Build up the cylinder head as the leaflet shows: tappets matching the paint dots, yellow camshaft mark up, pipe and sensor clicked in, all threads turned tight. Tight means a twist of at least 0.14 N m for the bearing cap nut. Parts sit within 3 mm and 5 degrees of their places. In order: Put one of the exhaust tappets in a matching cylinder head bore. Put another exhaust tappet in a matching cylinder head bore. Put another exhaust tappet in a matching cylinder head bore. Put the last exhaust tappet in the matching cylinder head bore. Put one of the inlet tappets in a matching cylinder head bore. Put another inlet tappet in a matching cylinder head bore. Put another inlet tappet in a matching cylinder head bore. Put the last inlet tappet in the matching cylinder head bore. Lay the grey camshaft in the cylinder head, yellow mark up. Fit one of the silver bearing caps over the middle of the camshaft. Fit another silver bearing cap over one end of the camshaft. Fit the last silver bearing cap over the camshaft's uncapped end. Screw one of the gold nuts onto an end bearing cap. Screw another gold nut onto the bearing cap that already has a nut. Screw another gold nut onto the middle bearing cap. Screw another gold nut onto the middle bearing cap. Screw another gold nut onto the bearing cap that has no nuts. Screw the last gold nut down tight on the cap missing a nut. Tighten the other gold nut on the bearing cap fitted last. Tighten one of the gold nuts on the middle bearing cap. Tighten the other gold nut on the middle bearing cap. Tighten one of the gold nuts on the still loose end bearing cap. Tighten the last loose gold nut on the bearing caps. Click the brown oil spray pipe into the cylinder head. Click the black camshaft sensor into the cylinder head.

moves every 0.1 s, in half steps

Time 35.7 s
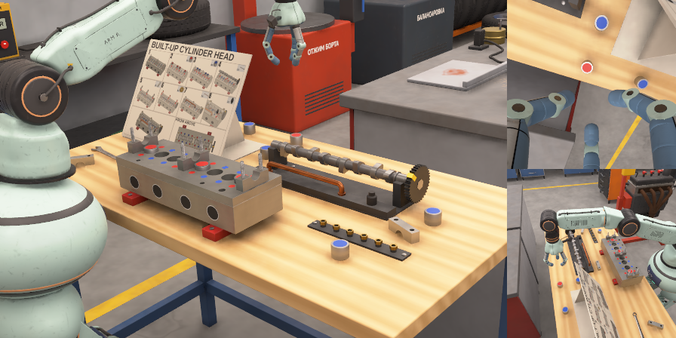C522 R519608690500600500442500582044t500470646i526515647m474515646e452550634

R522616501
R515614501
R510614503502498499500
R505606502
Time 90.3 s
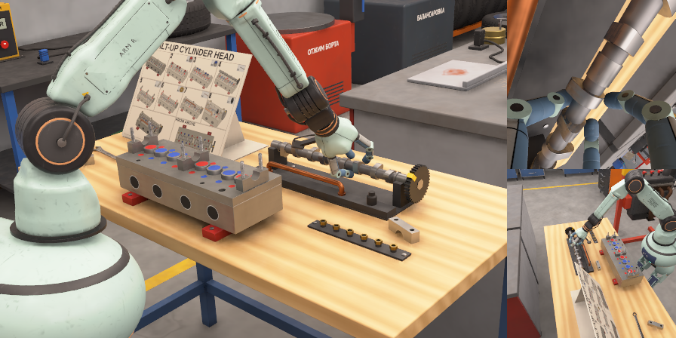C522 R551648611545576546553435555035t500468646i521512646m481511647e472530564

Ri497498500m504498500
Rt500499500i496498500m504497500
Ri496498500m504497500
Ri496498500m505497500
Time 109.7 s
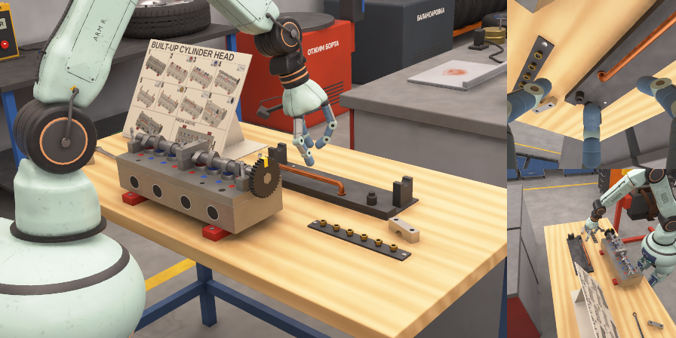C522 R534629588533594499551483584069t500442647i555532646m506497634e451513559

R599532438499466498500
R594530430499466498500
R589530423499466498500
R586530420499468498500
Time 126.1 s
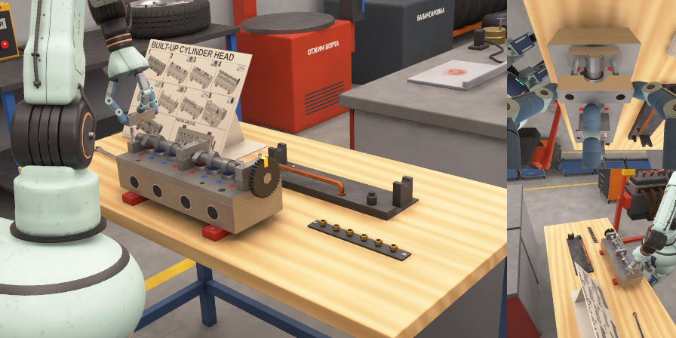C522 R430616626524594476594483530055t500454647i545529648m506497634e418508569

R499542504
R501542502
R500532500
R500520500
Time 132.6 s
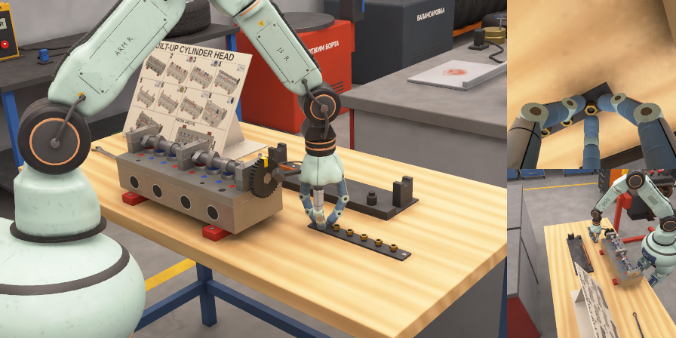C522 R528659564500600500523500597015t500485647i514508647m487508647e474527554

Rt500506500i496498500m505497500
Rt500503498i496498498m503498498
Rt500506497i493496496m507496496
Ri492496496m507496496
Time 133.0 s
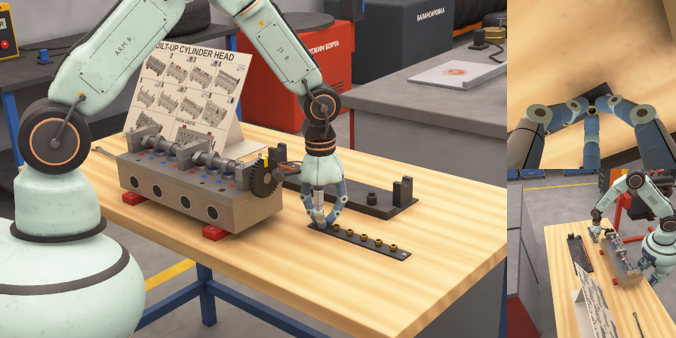C522 R528659564500600500523500597009t500488646i512507646m489507646e474527554

hold
Ri494496497
R500498500
R500480500
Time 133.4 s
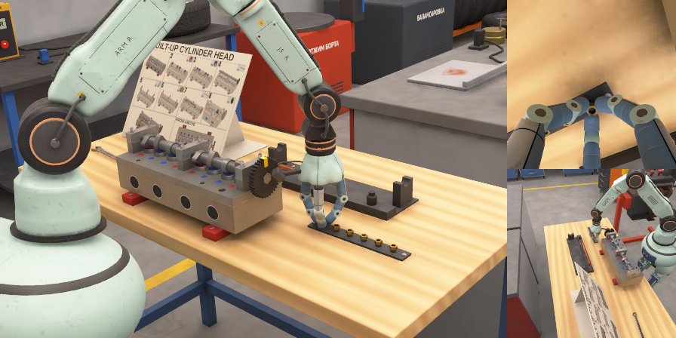C522 R528658564500600500523500597009t500488647i511506646m489507646e474527554

R499456498
R497430497500498500500
R495408498500496500500
R489396493501492502500
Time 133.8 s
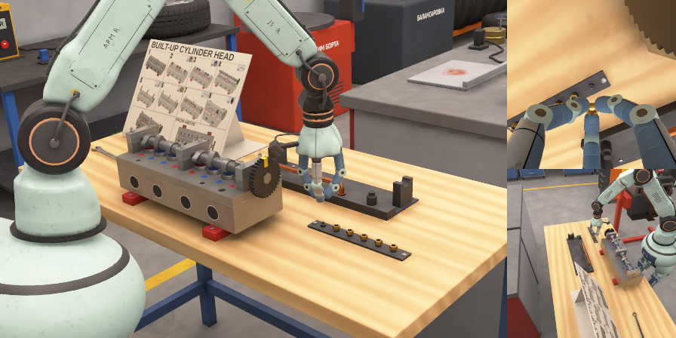C522 R527641563501600500521500598009t500488647i511506646m489507646e466519552

R483394487501484502500
R467400478498470501500
R450412469498456501500
R428434465498436501500
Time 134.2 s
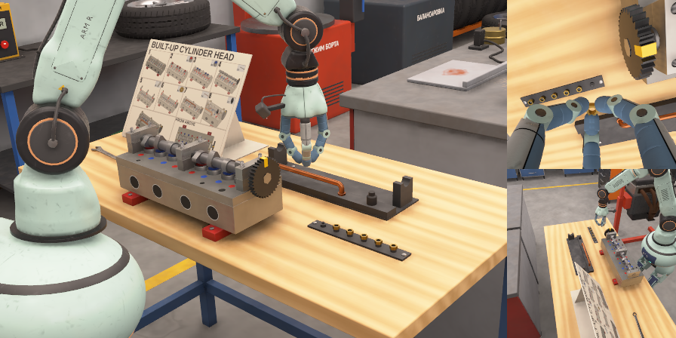C522 R519620558501600500494500600009t500488647i511506646m489507646e450508547

R408456470498420501500
R400466494499412503500
R399472522499412503500
R412490538499422503500
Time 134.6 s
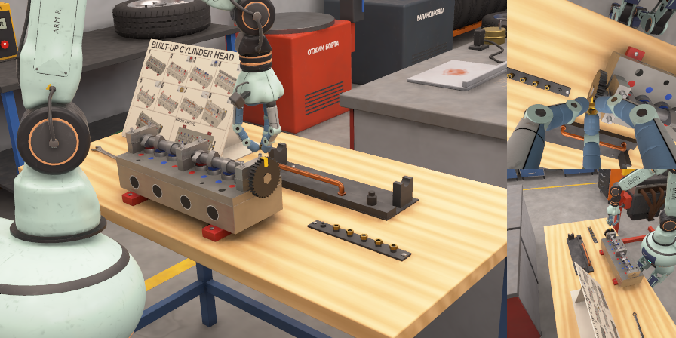C522 R497613559501600500435501576009t500488647i511506646m489507646e429500543

R428510541499436503500
R457528528501460502500
R483534512501484502500
R497524503
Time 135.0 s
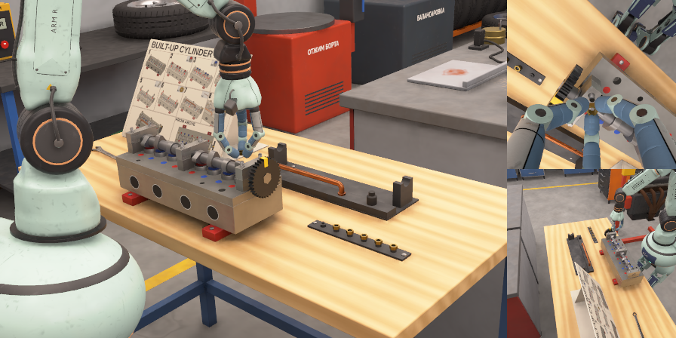C522 R489618564500600499418500558009t500488647i511506646m489507646e425500542

hold
hold
hold
R501508497
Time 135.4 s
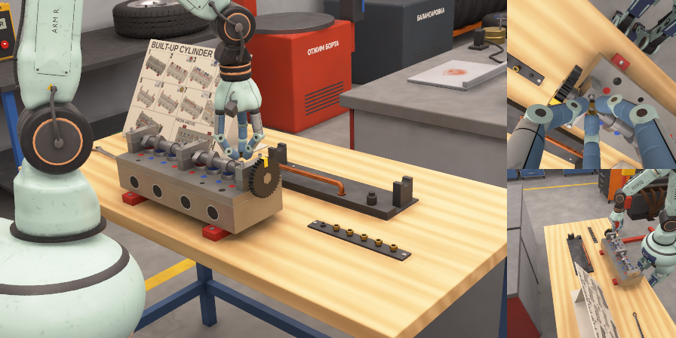C522 R489619563500600500418500558009t500488647i511506646m489507646e426500543

R501516496
R501516496
R499510498
R500508500
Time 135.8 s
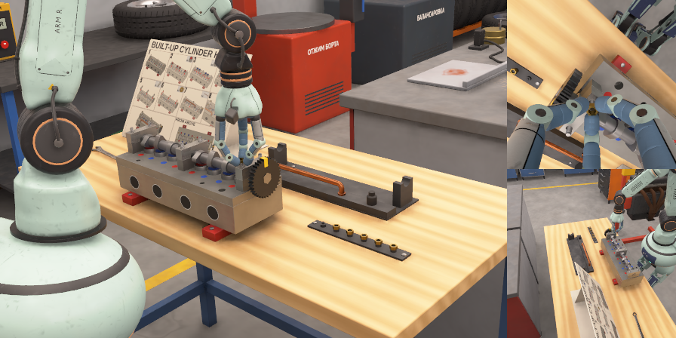C522 R489622563500600500418500558009t500488647i511506646m489507646e428500543

R500510500500502500500
R500506500500516500500
R500502500500532500500
R500502500500552500500
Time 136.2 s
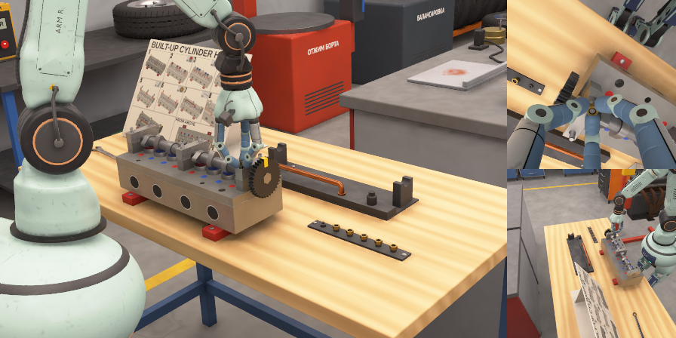C522 R489623563500600500430500571009t500489646i512506646m489507646e428500544

R500500500500572500500
R500500500500590500500i493498497m506495497
R500502500500604500500
R502502499500612500500
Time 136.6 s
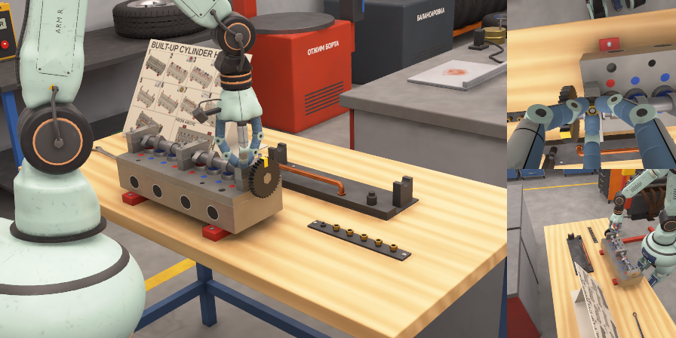C522 R489623563500600500494500600009t500488646i512506647m490507646e428500544

R502500499500614500500
R500502500500612500500
R500502500502610499500
R502500499502612499500
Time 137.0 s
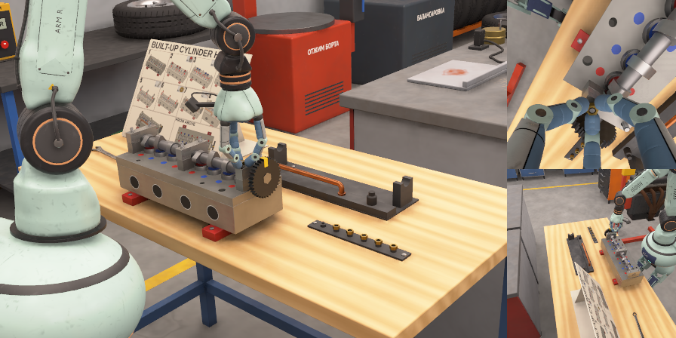C522 R489623563500600500571500570009t500488647i514505647m490507646e428500544

R502500499500614500500i491500496m505495496
R503500501500614500500
R503500501500612500500i489504496m505494496
R502500499500612500500i492500497m505495497
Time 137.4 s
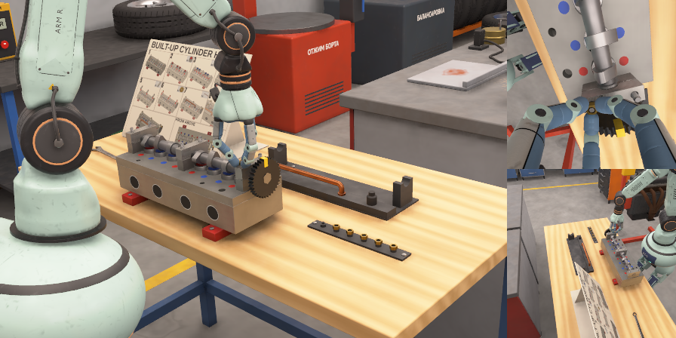C522 R489623563500600500600500491009t500488647i511507646m489506646e428500544

R502500499500614500500
R502500499502612499500
R502500499502610499500t500506497i495497498m506497497
R502498499500614500500
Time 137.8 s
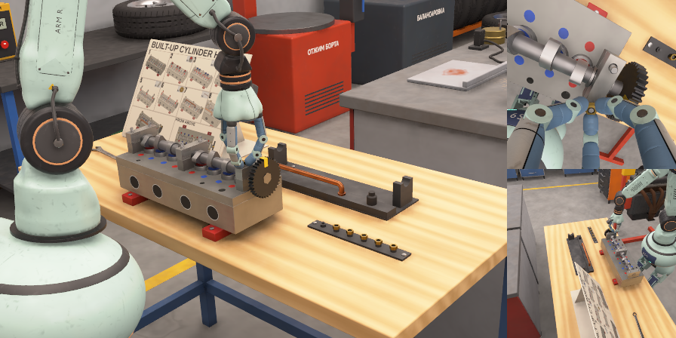C522 R489623563500600500559500419009t500487647i510507646m489505646e428500544

R502498499500614500500
R502500499500612500500
R502500499500614500500
R502500499500614500500
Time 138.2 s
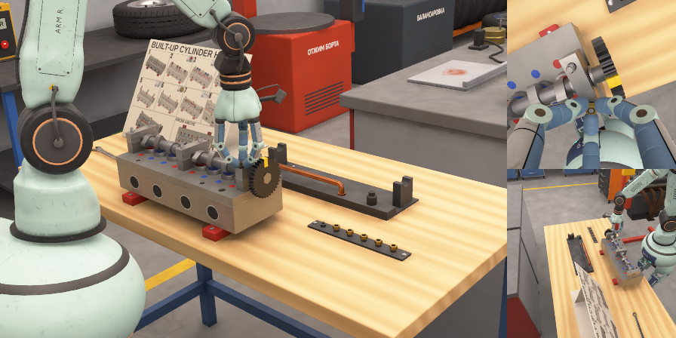C522 R489623563500600500477500403009t500488647i510507646m489506646e428500544

R502500499500612500500
R501500497500612500500
R501500497500604500500t500506497i496496498
R502500499500566500500
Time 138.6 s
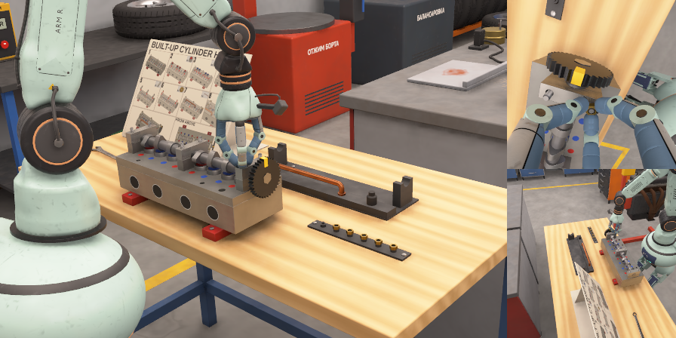C522 R489623563500600500415500447009t500488646i510507646m489506646e428500544

hold
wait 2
Rt500503499i498498499m504498498
R501498497500500500500t500499500i499500500m500499500
Rt500498500i502501500m498501500
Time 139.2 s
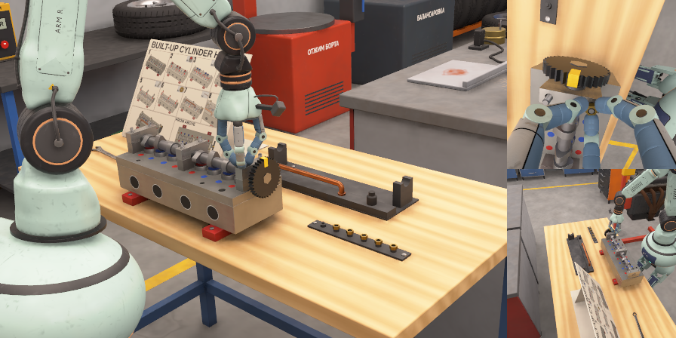C522 R489623563500600500413500451011t500487647i511507647m487507647e428500544

Rt500496500i504502500m497502500
R500500500
hold
Rt500498500
Ri501500500
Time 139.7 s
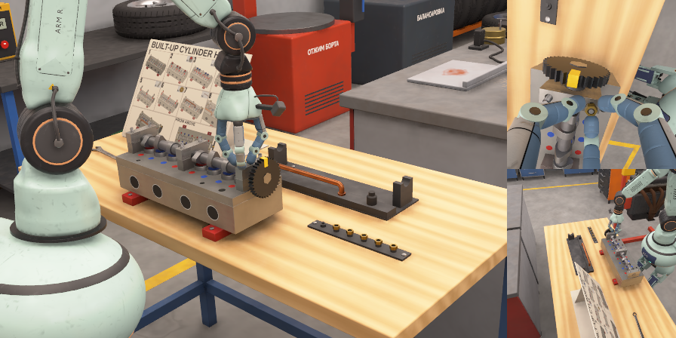C522 R489623563500600500413500451018t500483647i514509647m485509647e428500544

R500500500500472500500i501500500
R500500500500426500500
R500498500500394500500
R500498500500386500500
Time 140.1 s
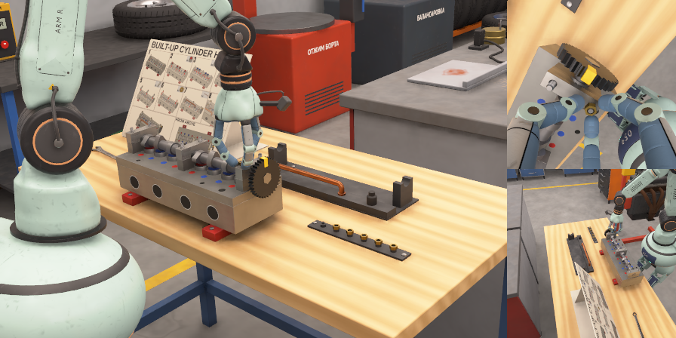C522 R489623563500600500445500417019t500482647i515509647m485509647e428500544

R500500500500382500500
R500500500500384500500
R500500500500384500500
R503502501500382500500i502500501
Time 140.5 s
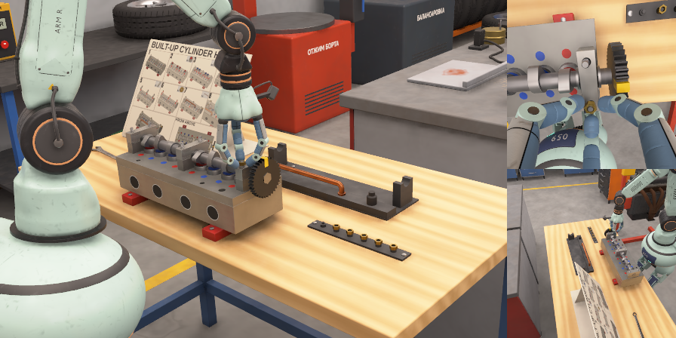C522 R489622563500600500530500405018t500482647i514509646m485509647e428500543

R503502501500384500500i503500501
R500500500500386500500i501500500
R499500498500384500500
R500500500500384500500
